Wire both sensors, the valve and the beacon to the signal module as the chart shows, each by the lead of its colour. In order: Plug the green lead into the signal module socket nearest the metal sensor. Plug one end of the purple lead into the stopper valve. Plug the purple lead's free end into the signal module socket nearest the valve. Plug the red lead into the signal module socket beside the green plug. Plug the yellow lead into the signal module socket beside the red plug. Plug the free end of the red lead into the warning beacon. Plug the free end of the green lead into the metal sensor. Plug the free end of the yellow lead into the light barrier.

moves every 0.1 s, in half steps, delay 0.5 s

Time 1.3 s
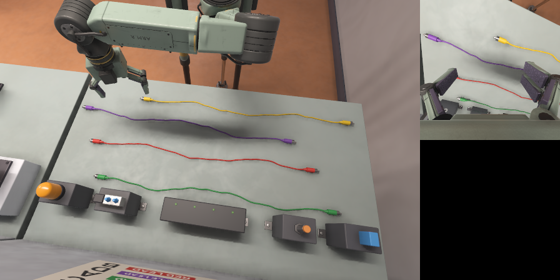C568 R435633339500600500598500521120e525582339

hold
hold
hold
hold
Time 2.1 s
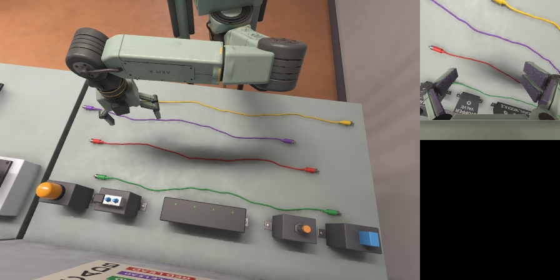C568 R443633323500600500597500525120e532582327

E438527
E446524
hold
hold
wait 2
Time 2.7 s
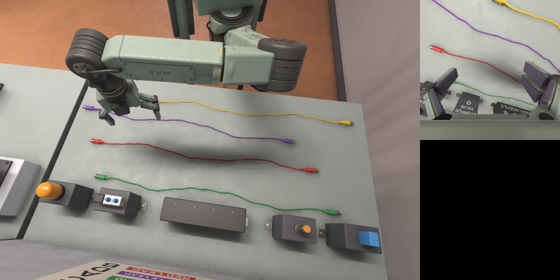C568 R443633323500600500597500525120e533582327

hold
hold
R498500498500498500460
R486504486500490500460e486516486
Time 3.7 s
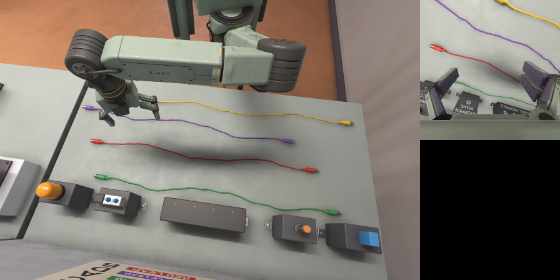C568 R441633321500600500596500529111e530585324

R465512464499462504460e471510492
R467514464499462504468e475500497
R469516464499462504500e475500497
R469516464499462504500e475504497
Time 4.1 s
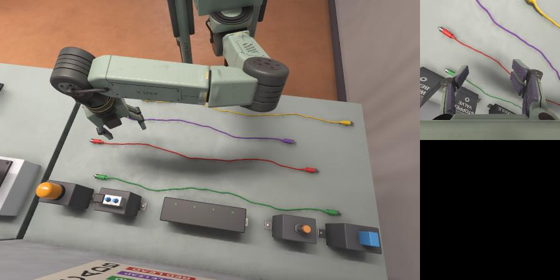C568 R433636314497600501586502551076e523593319

R473516461499464504500e477518491
R474518459499464504500e478530487
R478520459499462504500e480528489
R480522460499462504500e483516494
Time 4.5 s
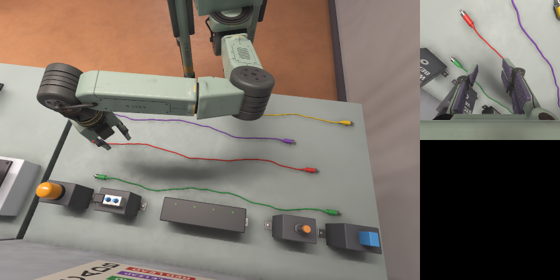C568 R425639306494600500566504575035e517594318

R484522458499462504500e486506498
R486524457499462504500
R490524459496466503500
R494514475498478502500
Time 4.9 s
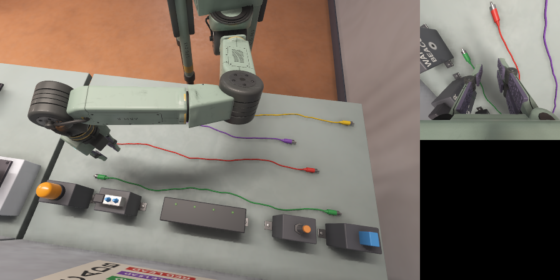C568 R420642299492600499547505588030e512599316

hold
hold
hold
hold
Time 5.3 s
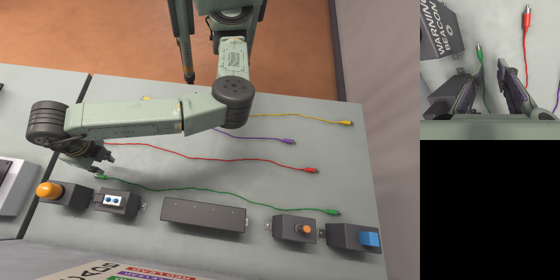C568 R417647290491599496521506598030e509600315

hold
hold
R498500502
hold
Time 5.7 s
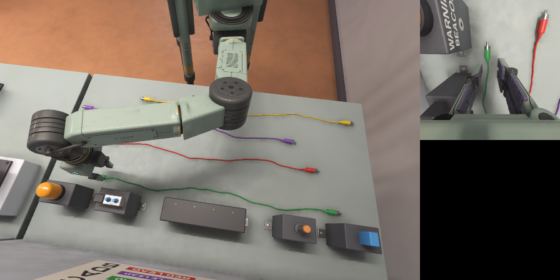C568 R417648288490599495514507599030e509600315

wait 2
R487512494
R474528487498500500500
R476540489
R487544494
R494538497
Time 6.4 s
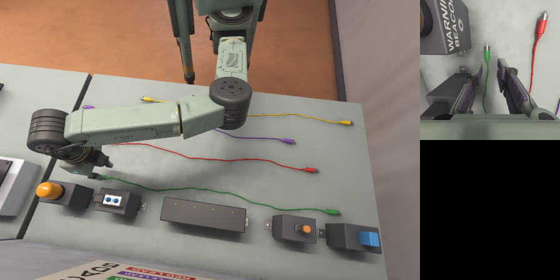C568 R416648288490599495514507599030e509600315

R498530498500500500470
R500518500
hold
hold
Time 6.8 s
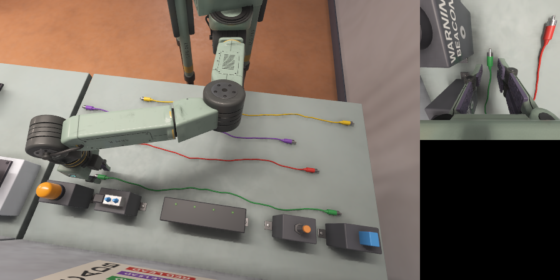C568 R412654286491599494514507599030e505604314

R500500500
hold
hold
R501478510
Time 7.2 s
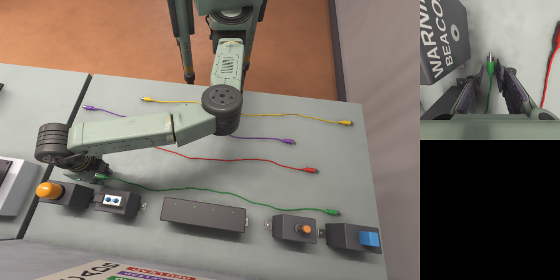C568 R412660286491599494514507599016e505606314

R507454519
R518426530500492500500
R531416532500480500500
R547412532502470500500e538462513
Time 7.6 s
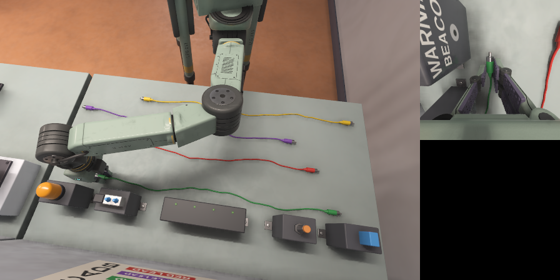C568 R412660286491599494514507599014e505606314

R562418526504466499500e547478508
R577430518504464499500e558478510
R590440512504462499500
R600452507502462500500
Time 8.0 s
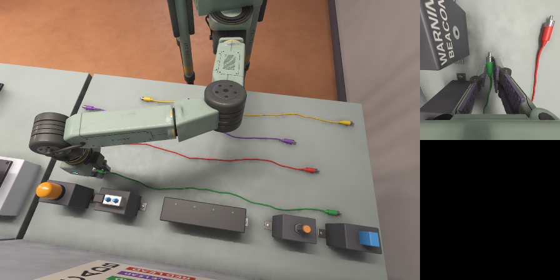C568 R414649290490599493510508599014e509598316

R605464500502462500500
R608476495504462497500
R610484491504462499500
R611490487504460499500
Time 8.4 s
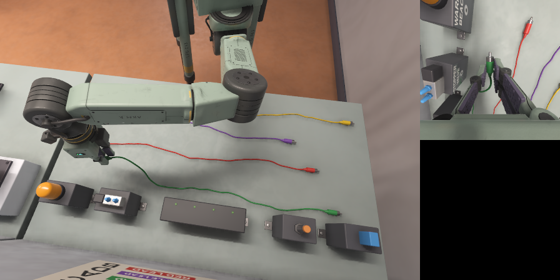C568 R428633295492599492486507599014e521593319

R611494487504462499500
R611500485502462500500
R611504483502462500500
R611508483502462500500
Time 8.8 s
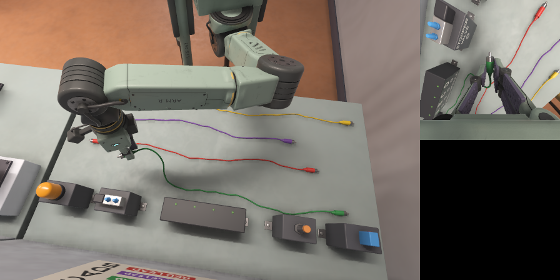C568 R449626295494599491460505592014e540589325

R609512483502462500500
R606520481502464500500
R604526482502464500500
R600538480502462500500e556526539
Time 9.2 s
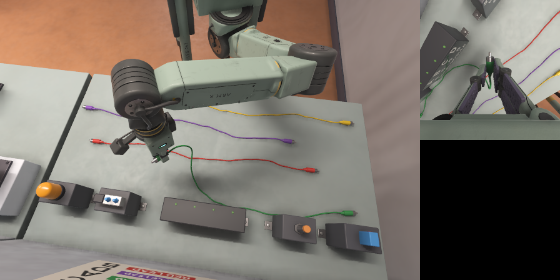C568 R475625292495599491434503575014e557589333

R590550480500462500500
R574566478500464502500
R558574480500464502500
R534568483500462500500
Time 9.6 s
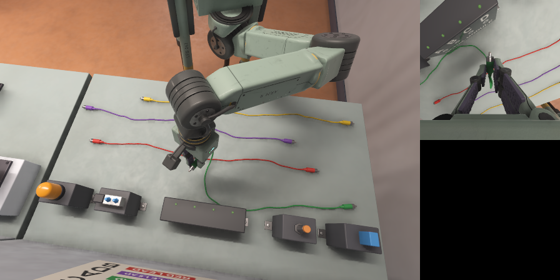C568 R495628288497600491418502558014e571591343

R515554490500466500500
R503532495500478500500
hold
hold
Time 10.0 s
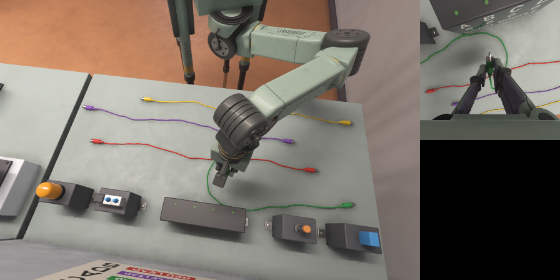C568 R512640284498600491406501534014e580598349

hold
hold
hold
hold
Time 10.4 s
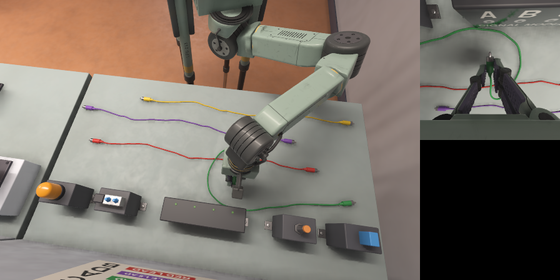C568 R515649282499600492401500514014e581600349

hold
hold
hold
R498500484
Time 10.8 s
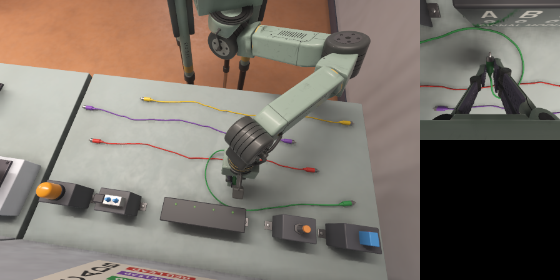C568 R515649282499600491401500514014e581599349

R496500468
R495500460500498500500
R495500460
R495498466
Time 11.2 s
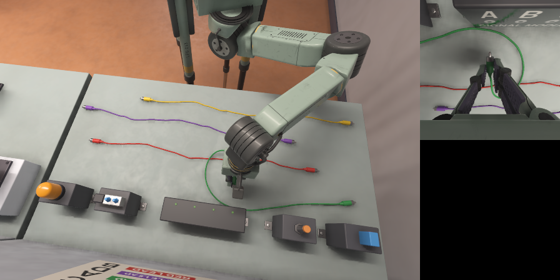C568 R515649282499600491401500515014e581599349

R496500472
R497500480
R498500484
R498500484
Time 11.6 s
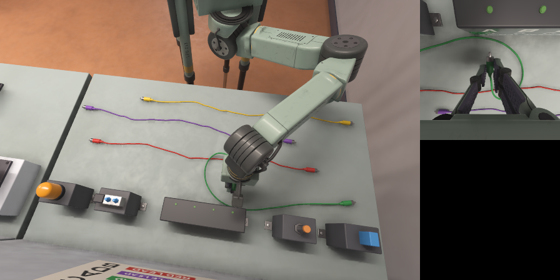C568 R514649275499600492401500514014e577600345

R498500482
R497500480
R497500478
hold
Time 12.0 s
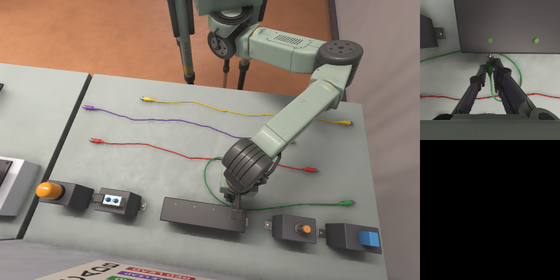C568 R514649271499600492401500514014e575600342

hold
R499500494
R500500500
R500500502
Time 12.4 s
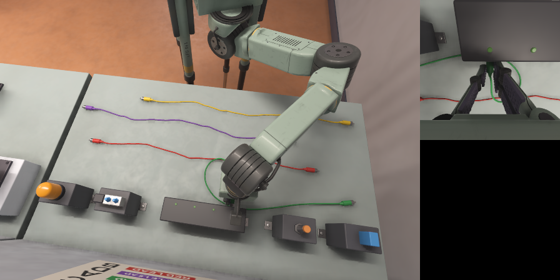C568 R514649268499600493401500514014e573600340

hold
hold
hold
hold
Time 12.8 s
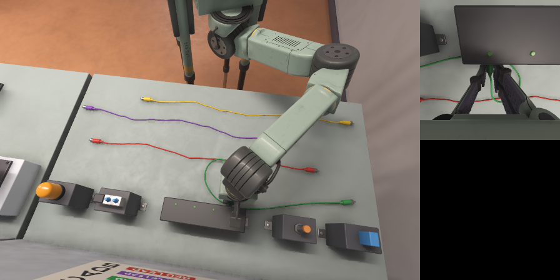C568 R514649268499600492401500514014e573600340

R500500498500500500516
hold
R500498498
R501494504500502500500
R497480519500508500500
R489468536500516500500
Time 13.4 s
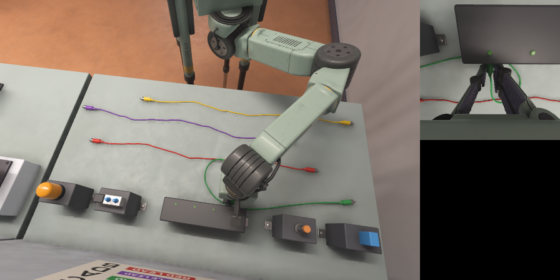C568 R514649268499600491401500514014e574600340

R469460555500524500500
R449462568500530500500
R427468575500532500500
R417476572500532500500
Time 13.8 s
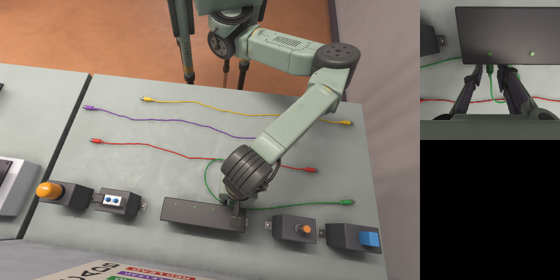C568 R513648269499600492401500515030e574599341

R407484569502534502500
R402492566502534502500
R403496562502534500500
R400498562502534500500
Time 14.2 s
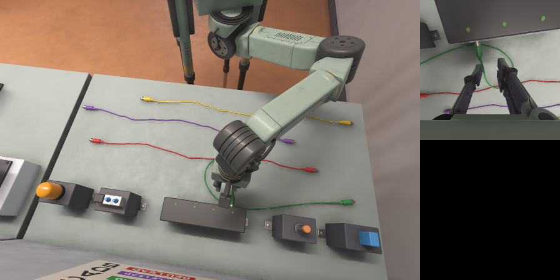C568 R506640280498600491405501532030e574596344

R399500560500534502500e444516447
R401504558500532502500e439536438
R397504557502532502500
R397504557502532500500
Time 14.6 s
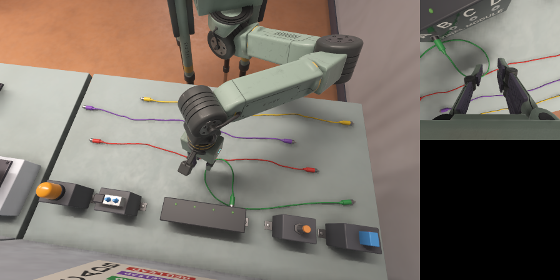C568 R487637294496600492415501553030e568593339

R397502559500534502500
R401504556500534502500
R402504554500532502500
R399504556500532500500
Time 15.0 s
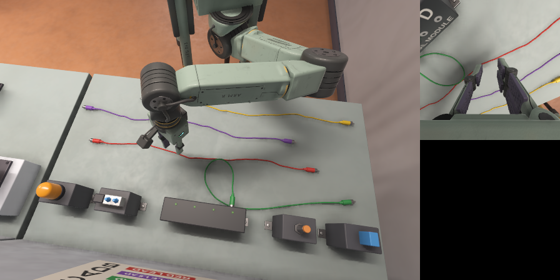C568 R464638308494600494433500574030e554596328

R401504556500532500500
R399504556500534502500
R400504554500532502500
R401504556500532502500
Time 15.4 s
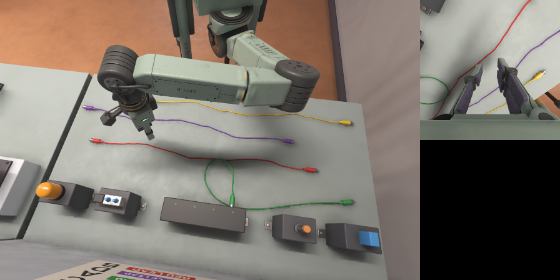C568 R445638319493600496450500587030e536594321

R399504558500534502500
R401508556500534502500
R404516553500534502500
R415526546500532502500
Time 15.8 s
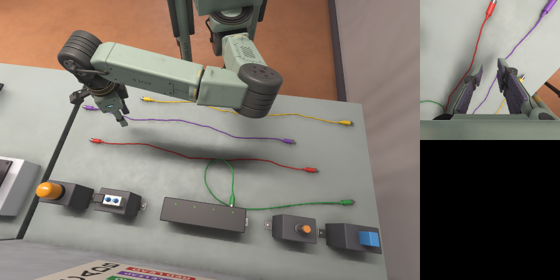C568 R424639331492600498472500596030e514593318

R442534532500532502500
R466538519500530502500
R485526506500520502500
R496510501
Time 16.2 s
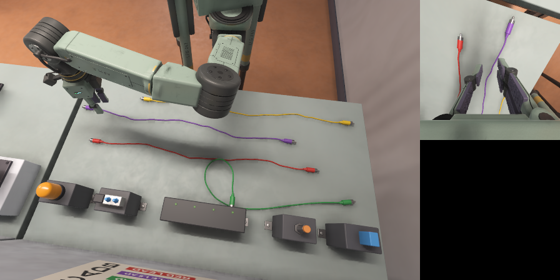C568 R403640343492600500496500600030e492594320

hold
hold
hold
hold
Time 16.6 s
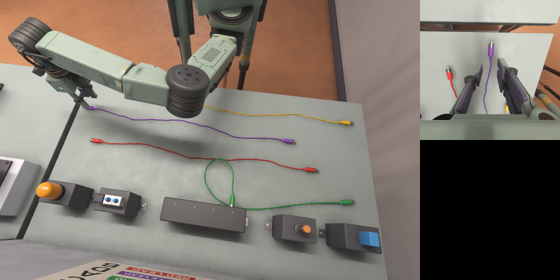C568 R392648349492600502518499598030e483599321

R486516502
R474532504
R474544504e476528499
R486544502498500500500
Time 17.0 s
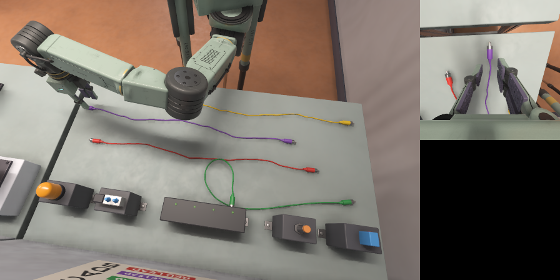C568 R392648349491600502519500598030e483599321

R496540501
R498528502498500500470
R498516500
R500508500
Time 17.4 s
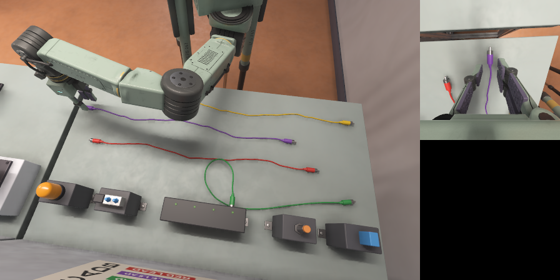C568 R389653350492600502519500598030e480602321

hold
hold
hold
hold
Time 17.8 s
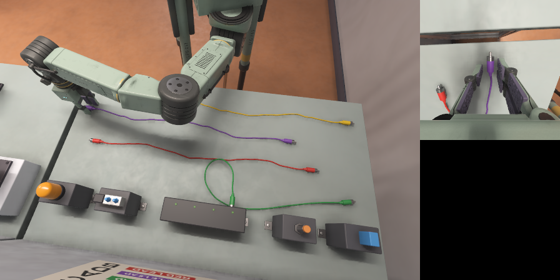C568 R388659350492600501518501598023e479605321

hold
R500476500500490500500
R502450498500480502500
R507426493500470502500
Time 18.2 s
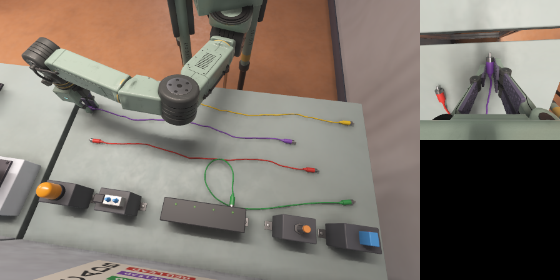C568 R388660350492600501518501598014e479605321

R512416486500464500500
R519412479502462498500
R526418470500462498500e518480502
R537428459500462500500e527490494
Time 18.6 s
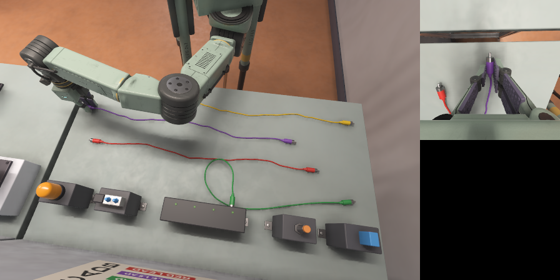C568 R388655350491600500512501599014e479603321

R546438451500460500500e542484494
R553450442500460500500
R556464440500462498500
R559476433500462498500
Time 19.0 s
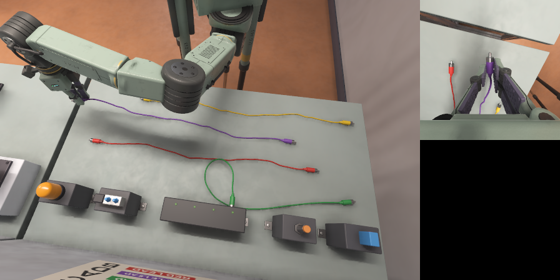C568 R393636345491600498482500598014e483595323

R562486435500462500500
R564494435500462500500
R563500431500462498500
R559506431500462498500
